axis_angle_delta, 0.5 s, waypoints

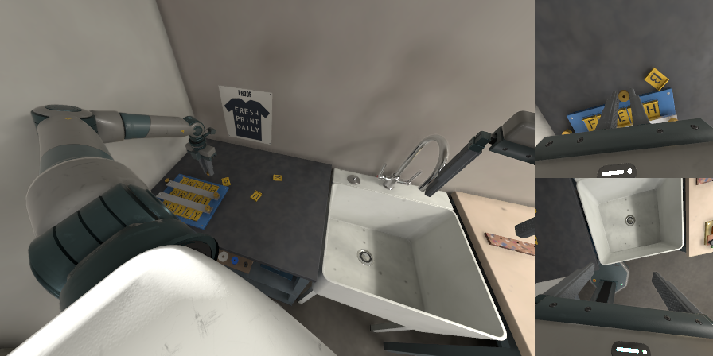R 504 -138 416, 0 0 -100, 0 -100 0, 128. L 412 671 54, 0 0 -100, 23 -97 0, 22. Base. Head 39 48. Camera 116 52 705, 52 42 -75, 63 -78 0

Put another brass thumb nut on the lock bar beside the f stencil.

right position: 0.0 0.0 0.0
left position: -9.6 6.6 2.0; rotation: -0.01 0.00 1.00 36.9; gripper: 1.2
base: 0.0 0.0 0.0
